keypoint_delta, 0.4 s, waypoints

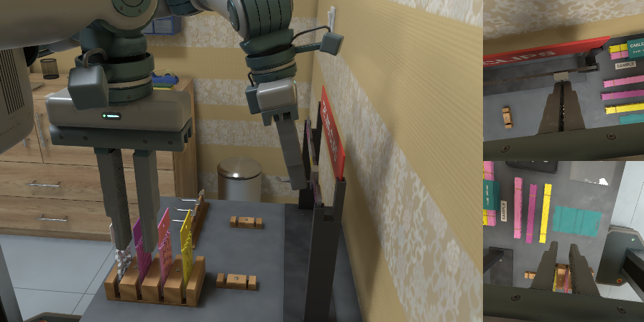R -116 273 378, 0 100 0, -99 0 11, 20. L 91 293 558, 26 97 -3, -11 0 -99, 3. Base. Camera 540, 0 42 91, 100 -1 0

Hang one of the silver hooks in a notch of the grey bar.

R500500500501501500501501500 L504503501498500503497500494 B500500500
